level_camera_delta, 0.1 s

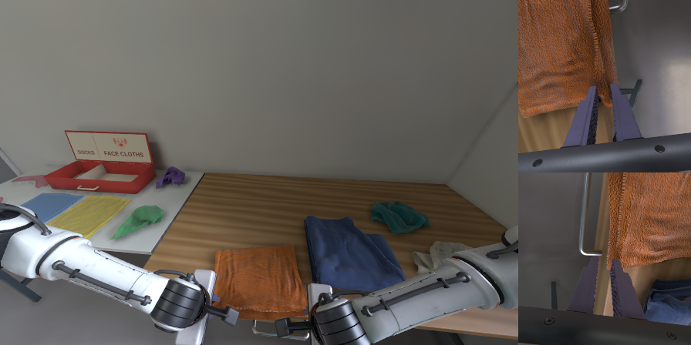R 134 584 185, 4 94 33, 9 -34 94, 18. L -129 584 216, 3 94 33, -8 33 -94, 19. Base. Head 5 32. Camera 1386, 0 53 85, 100 0 0

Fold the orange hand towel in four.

R500500497498500501500 L499501496497500500497 B500500500
